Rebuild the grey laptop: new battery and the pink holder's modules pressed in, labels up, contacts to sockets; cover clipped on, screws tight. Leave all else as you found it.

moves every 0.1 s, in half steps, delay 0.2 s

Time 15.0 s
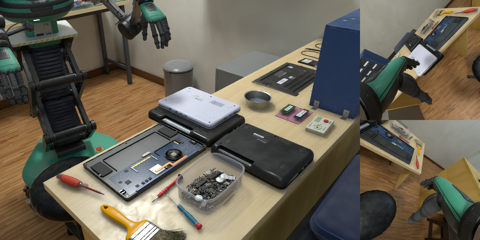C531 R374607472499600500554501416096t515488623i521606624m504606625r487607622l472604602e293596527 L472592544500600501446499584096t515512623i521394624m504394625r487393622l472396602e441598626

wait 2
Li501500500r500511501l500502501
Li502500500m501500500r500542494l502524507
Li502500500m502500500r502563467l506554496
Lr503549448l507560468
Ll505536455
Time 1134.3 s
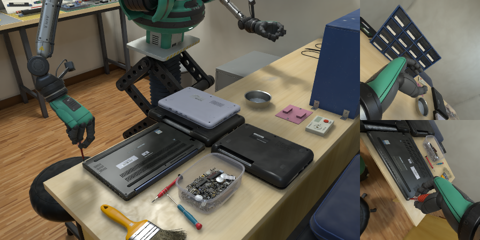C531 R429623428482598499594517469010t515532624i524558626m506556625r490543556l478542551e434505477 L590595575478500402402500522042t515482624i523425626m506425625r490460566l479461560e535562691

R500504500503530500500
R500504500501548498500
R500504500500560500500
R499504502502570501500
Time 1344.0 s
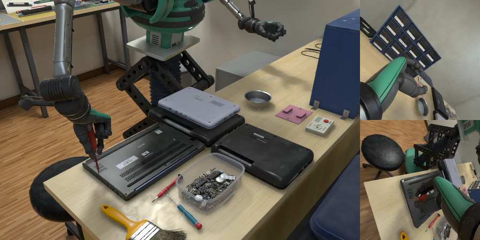C531 R442623416511598481516518597010t515533624i524558625m506556625r490543556l478542551e436521466 L590595575478500402402500522042t515482624i523425626m506425625r490460566l479461560e535562691

R501506498500584500500t504516494m500497499
R501506498500588500500
R501504498500586500500
R500504500500574500500
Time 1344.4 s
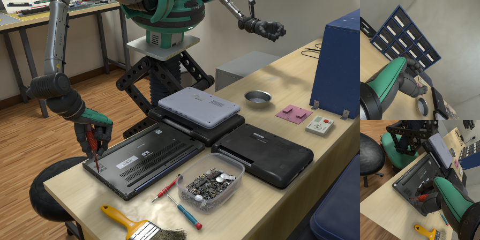C531 R442623416499598478562517577010t516533624i524558625m506556625r490543556l478542551e434519468 L590595575479500402402500521042t515482624i523425626m506425625r490460566l479461560e535562691

R498504499500558500500
R498504499500534500500
hold
hold
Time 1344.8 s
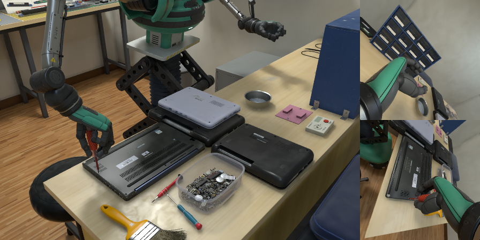C531 R442623416489598481592517535010t516533624i524558625m506556625r490543556l478542551e433513471 L590595575479500402402500521042t515482624i523425626m506425625r490460566l479461560e535562691

R497504500502504501500
R497506500502516501500
R497506500500530500500
R498504499500548500500
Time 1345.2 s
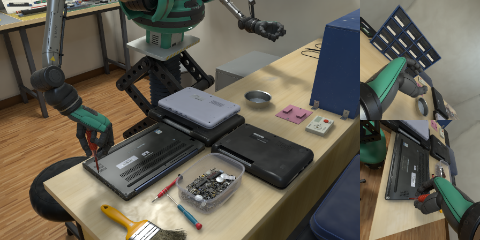C531 R442623416487598482594517529010t516532624i524558625m506556625r490543556l478542551e433513471 L590595575479500402402500521042t515482624i523425626m506425625r490460566l479461560e535562691

R498504499502562501500
R498504499502576501500
R498506499499586502500t502516495
R498506499499588502500
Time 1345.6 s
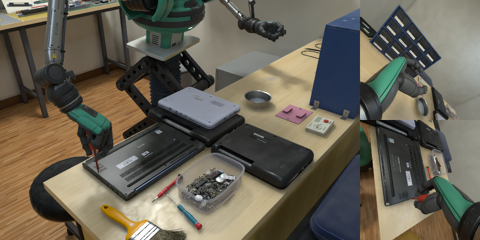C531 R442623416483598487598517498010t516532624i524558625m506556625r490543556l478542551e433510473 L590595575479500402402500521042t515482624i523425626m506425625r490460566l479461560e535562691

R497504500502586501500
R497504500502574501500
R497504500502558501500
R499504502500534500500
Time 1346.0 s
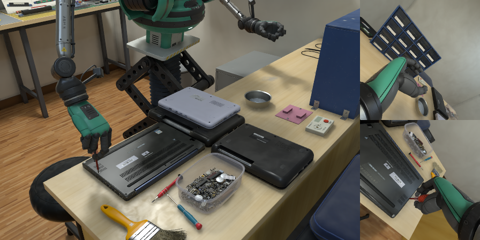C531 R442623416478598500579517441010t516532624i524558625m506556625r490543556l478542551e435504477 L590595575479500402402500521042t515482624i523425626m506425625r490460566l479461560e535562691

hold
hold
hold
R497494500
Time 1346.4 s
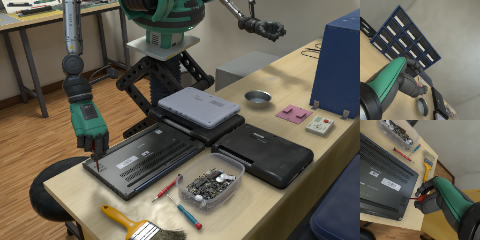C531 R442623416479598505560517422010t516532624i524558625m506556625r490543556l478542551e435503478 L590595575479500402402500521042t515482624i523425626m506425625r490460566l479461560e535562691

R497486500502492501500
R500486500500456500500
R502494501500414500500
R499498504500392500500
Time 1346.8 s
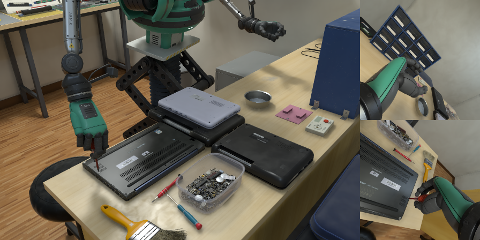C531 R442622416479598505562518423010t516532624i524558625m506556625r490543556l478542551e437501478 L590594575479500402402500521042t515482624i523425626m506425625r490460566l479461560e535562691

R497500503500388500500
R497500503500388500500
R499500502500388500500
R497500500500388500500
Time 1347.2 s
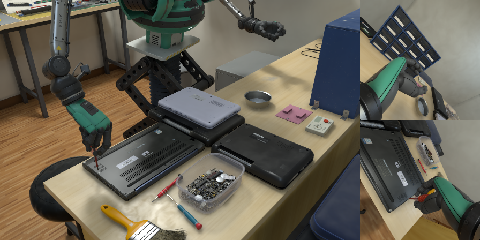C531 R442621416480597490597518481010t516532624i524558625m506556625r490543556l478542551e434506476 L590594575479500402402500521042t515482624i523425626m506425625r490460566l479461560e535562691

R496500502500388500500
R496500502500390500500
R496500499500390500500
R497500497499388502500
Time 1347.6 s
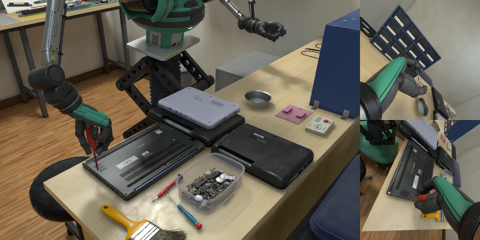C531 R442621416493597479580518558010t516532624i524558625m506556625r490543556l478542551e433514470 L590594575479500402402500521042t515482624i523425626m506425625r490460566l479461560e535562691

R497500497499388502500
R497500497499388502500
R497500495499388502500
R499500494499388502500e519490495
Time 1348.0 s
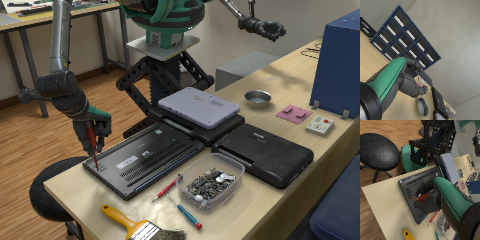C531 R442621416511597480513518597010t516532624i524558625m506556625r490543556l478542551e435520467 L590594575479500402402500521042t515482624i523425626m506425625r490460566l479461560e535562691

R498500496500390500500
R499498494500390500500
R499498494497388500500
R501498496497388500500
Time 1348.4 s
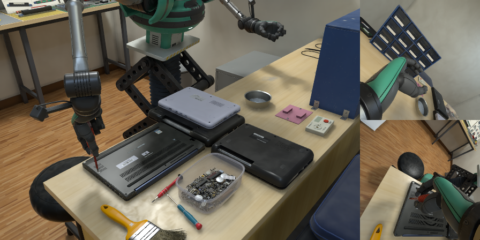C531 R441621415521598494438518576010t516532624i524558625m506556625r490543556l478542551e438519466 L590595575479500402402500521042t515482624i523425626m506425625r490460566l479461560e535562691

R503500497498390499500
R504500495500390500500
R504500495498390499500
R503500497498390499500
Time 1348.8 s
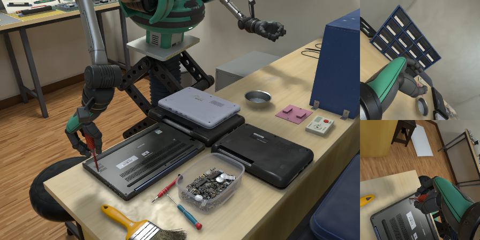C531 R441621415519597512402518507010t516532624i524558625m506556625r490543556l478542551e439512469 L590594575479500402402500521042t515482624i523425626m506425625r490460566l479461560e535562691

R503500500498396499500
R504500501498434499500
R502500501498476499500
R500500500
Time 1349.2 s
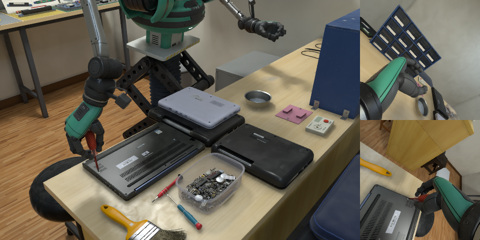C531 R441621414505597523427519435010t516532624i524558625m506556625r490543556l478542551e438506474 L590594575479500402402500521042t515482624i523425626m506425625r490460566l479461560e535562691

hold
hold
R500506500
R501510498
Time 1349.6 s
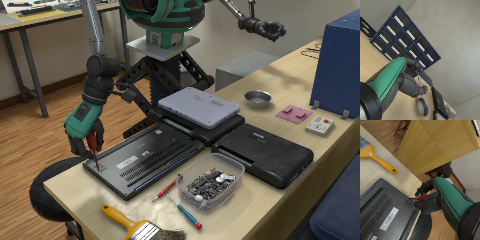C531 R441622414503597523434519427010t516532624i524558625m506556625r490543556l478542551e438505474 L590595575479500402402500521042t515482624i523425626m506425625r490460566l479461560e535562691

R501508498
hold
hold
hold
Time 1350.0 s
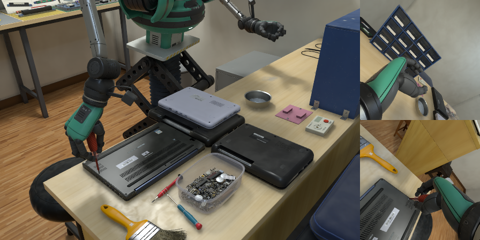C531 R441623414503597523434519427010t516532624i524558625m506556625r490543556l478542551e438506474 L590594575479500402402500521042t515482624i523425626m506425625r490460566l479461560e535562691

R500500503
hold
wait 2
R500502500500508500500
R499502502500522500500
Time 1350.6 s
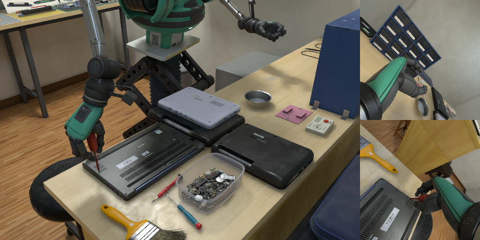C531 R441623415503597523434519427010t516532624i524558625m506556625r490543556l478542551e438505474 L590595575479500402402500521042t515482624i523425626m506425625r490460566l479461560e535562691

R496504502502540501500
R496504502502556501500
R496504502502570501500
R496504505500580500500
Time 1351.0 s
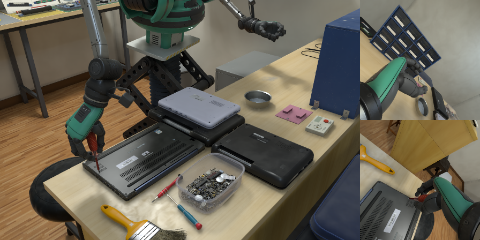C531 R441623415506597522424519438010t516532624i524558625m506556625r490543556l478542551e439507473 L590595575479500402402500521042t515482624i523425626m506425625r490460566l479461560e535562691

R496504505500586500500
R496504505502588501500
R497504503503580500500
R500506503503568500500
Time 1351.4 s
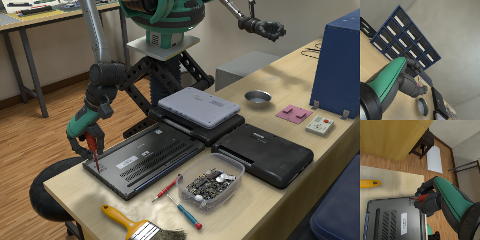C531 R441623415517598514403519488010t516532624i524558625m506556625r490543556l478542551e439511469 L590595575479500402402500521042t515482624i523425626m506425625r490460566l479461560e535562691

R500504503502546501500
R499504502500522500500
hold
hold
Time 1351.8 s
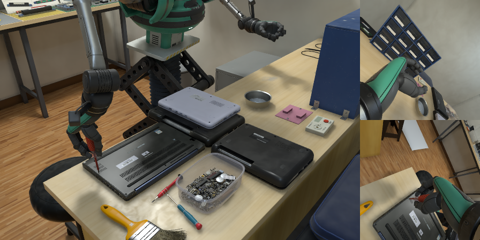C531 R441623416521598506408518534010t516532624i524558625m506556625r490543556l478542551e438516467 L590595575479500402402500521042t515482624i523425626m506425625r490460566l479461560e535562691

R500504500500502500500
R500504500502516501500
R502504501502532501500
R500504503500548500500
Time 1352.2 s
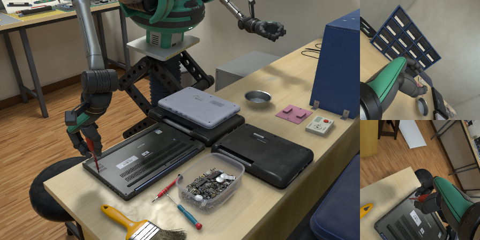C531 R441623416522597504409519537010t516532624i524558625m506556625r490543556l478542551e438516467 L590595575479500402402500521042t515482624i523425626m506425625r490460566l479461560e535562691

R500504503500562500500
R500504503501576498500
R502506501501586498500
R502506501501588498500
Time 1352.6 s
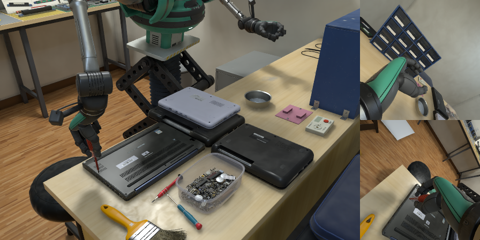C531 R441623416522598497426518564010t516532624i524558625m506556625r490543556l478542551e438519466 L590595575479500402402500521042t515482624i523425626m506425625r490460566l479461560e535562691

R502504501502586501500
R502504501502574501500
R502504501500558500500
R500504500500534500500
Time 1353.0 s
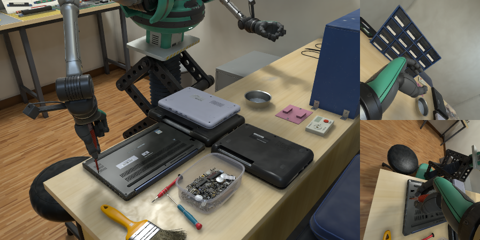C531 R441623416516598485477518596010t516532624i524558625m506556625r490543556l478542551e436522465 L590595575479500402402500521042t515482624i523425626m506425625r490460566l479461560e535562691

hold
hold
R498504499500504500500
R500506500500516500500
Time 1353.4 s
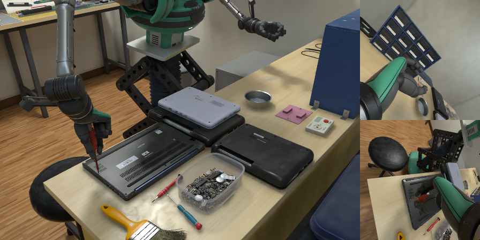C531 R442623416511598481504518598010t516532624i524558625m506556625r490543556l478542551e435522466 L590595575479500402402500521042t515482624i523425626m506425625r490460566l479461560e535562691

R500504500500532500500
R500504500500548500500
R501504498501562498500
R504504498501576498500
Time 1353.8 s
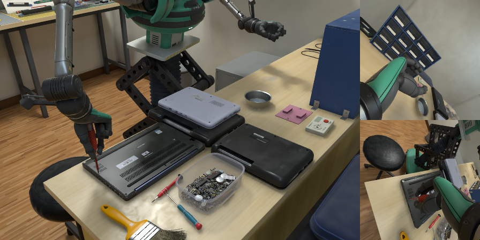C531 R442623416509598480515519597010t516532624i524558625m506556625r490543556l478542551e435521466 L590595575479500402402500521042t515482624i523425626m506425625r490460566l479461560e535562691

R504504498502586501500
R501504498502588501500
R501504498501586498500
R501504498501574498500
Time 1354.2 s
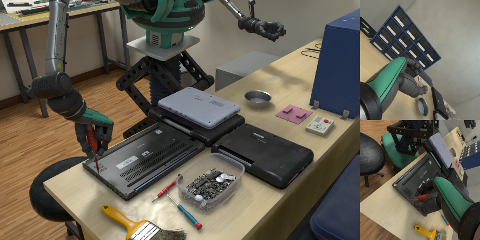C531 R442623416498598478561518577010t516532624i524558625m506556625r490543556l478542551e433519468 L590594575479500402402500521042t515482624i523425626m506425625r490460566l479461560e535562691

R500506500500558500500
R500506500500534500500
hold
hold
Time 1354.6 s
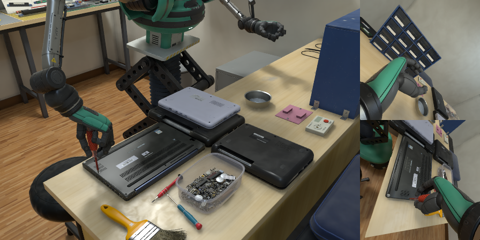C531 R442623416487598482592518535010t516532624i524558625m506556625r490543556l478542551e432514471 L590594575479500402402500521042t515482624i523425626m506425625r490460566l479461560e535562691

R497504500500502500500
R499504502500516500500t501516495
R500506500502532501500
R501506498503548500500
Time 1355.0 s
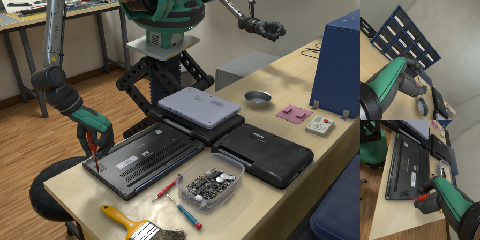C531 R442623416487598483594518529010t516532624i524558625m506556625r490543556l478542551e432513472 L590595575479500402402500521042t515482624i523425626m506425625r490460566l479461560e535562691

R501504498503562500500
R501504498500576500500
R498506499500586500500
R498504499502588501500
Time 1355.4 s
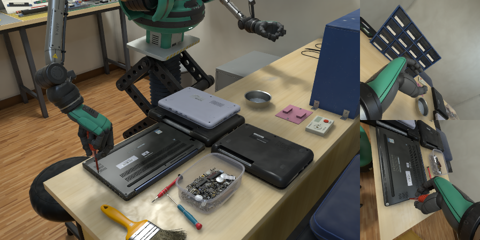C531 R442623415482598488598518498010t515532624i524558625m506556625r490543556l478542551e432510474 L590595575479500402402500521042t515482624i523425626m506425625r490460566l479461560e535562691

R498504499502586501500
R500506497502574501500
R498504499500558500500
R499504502500534500500
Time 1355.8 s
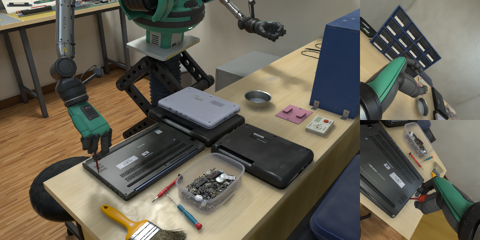C531 R442623415478598501579519441010t515532624i524558625m506556625r490543556l478542551e435505476 L590595575479500402402500521042t515482624i523425626m506425625r490460566l479461560e535562691

hold
hold
R500496500t503516495
R500486500500492500500
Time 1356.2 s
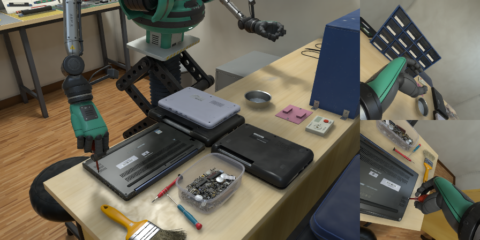C531 R442623415479598507560518422010t515532624i524558625m506556625r490543556l478542551e436503477 L590595575479500402402500521042t515482624i523425626m506425625r490460566l479461560e535562691

R502486501500454500500
R502492504500414500500
R499498504501394498500
R496500505500390497500
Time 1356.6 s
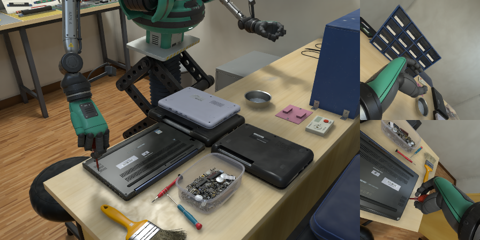C531 R443621415478598504570518431010t515532624i524558625m506556625r490543556l478542551e436502478 L590595575479500402402500521042t515482624i523425626m506425625r490460566l479461560e535562691

R496500505498388499500
R497500503500388500500
R497500503500388500500
R496500502500388500500
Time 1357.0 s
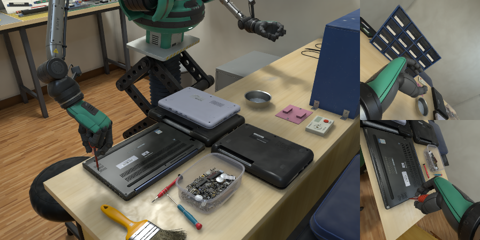C531 R442621416482598487598518501010t515532624i524558625m506556625r490543556l478542551e432509475 L590594575478500402402500522042t515482624i523425626m506425625r490460566l479461560e535562691

R494500501500388500500
R494500501500388500500
R496500499500390500500
R497500497499390502500
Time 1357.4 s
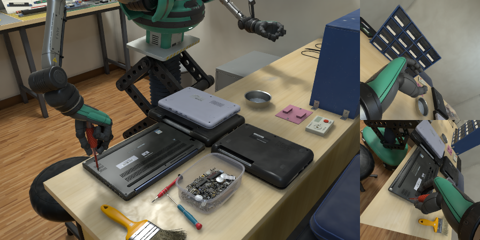C531 R442621416497598478566518573010t515532624i524558625m506556625r490543556l478542551e433517469 L590594575478500402402500522042t515482624i523425626m506425625r490460566l479461560e535562691

R495500496499388502500
R495498496499388502500
R498500496499388502500
R499500494499388502500
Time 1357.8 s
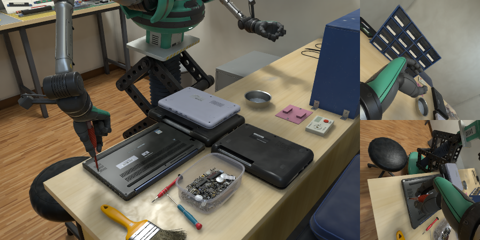C531 R442621416514598483493518598010t515532624i524558625m506556625r490543556l478542551e435521466 L590594575479500402402500521042t515482624i523425626m506425625r490460566l479461560e535562691

R499500494499390502500
R501498496499390502500e515464510
R503498497498388499500
R503498497498388499500
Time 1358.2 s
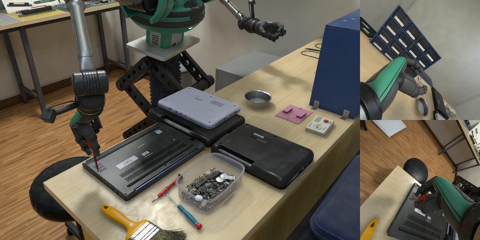C531 R441621415521598498424518562010t515532624i524558625m506556625r490543556l478542551e437519466 L590594575479500402402500521042t515482624i523425626m506425625r490460566l479461560e535562691

R503500497497390500500
R503500497497390500500
R504500498498390499500
R504500498498398499500
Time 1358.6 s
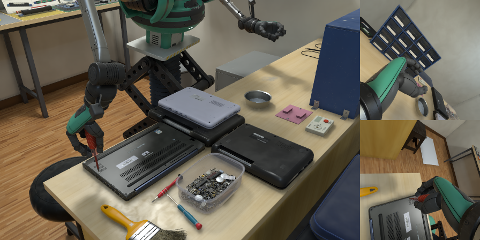C531 R441621415516598514402518487010t515532624i524558625m506556625r490543556l478542551e438510470 L590595575479500402402500521042t515482624i523425626m506425625r490460566l479461560e535562691

R503500500498436499500
R502500501498476499500
hold
hold
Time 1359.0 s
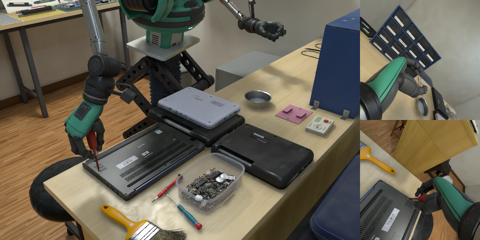C531 R441621415503598521433518428010t515532624i524558625m506556625r490543556l478542551e437505475 L590594575479500402402500521042t515482624i523425626m506425625r490460566l479461560e535562691

R498506499
R496510499
R497508500
hold
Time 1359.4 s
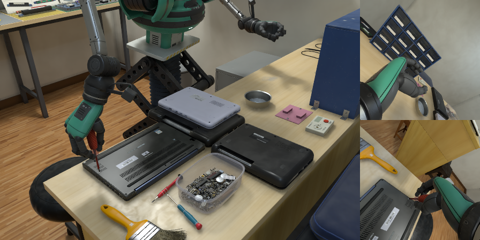C531 R442622415504598521434518427010t515532624i524558625m506556625r490543556l478542551e437505475 L590595575479500402402500521042t515482624i523425626m506425625r490460566l479461560e535562691

hold
R500502500500508500500
R499504502500522500500
R499504502500540500500
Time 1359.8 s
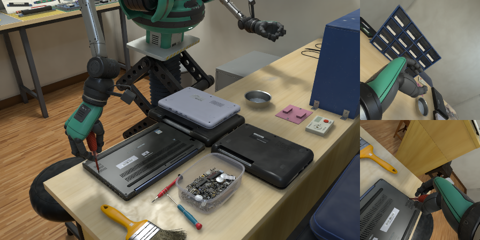C531 R441623415504598521434518427010t515532624i524558625m506556625r490543556l478542551e437505474 L590595575479500402402500521042t515482624i523425626m506425625r490460566l479461560e535562691

R499504502502556501500
R499504502502570501500
R499504504502580501500
R499504504502588501500
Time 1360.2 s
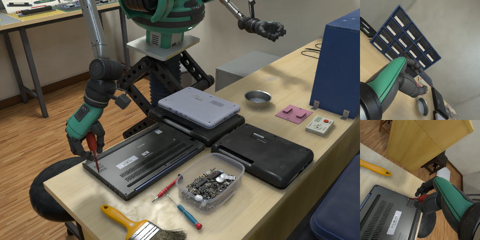C531 R441623415509598519417518447010t515532624i524558625m506556625r490543556l478542551e438507472 L590595575479500402402500521042t515482624i523425626m506425625r490460566l479461560e535562691

R499504504503588500500
R500504503501580498500
R500504503500568500500
R500504503502546501500
